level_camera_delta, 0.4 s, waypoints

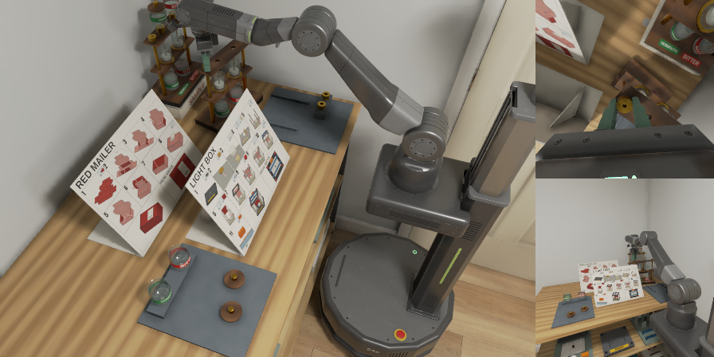R -202 888 1249, 0 100 0, -19 0 98, 25. Base. Camera 1165, 0 76 65, 100 0 0

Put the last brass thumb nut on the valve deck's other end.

R500501499500413500515
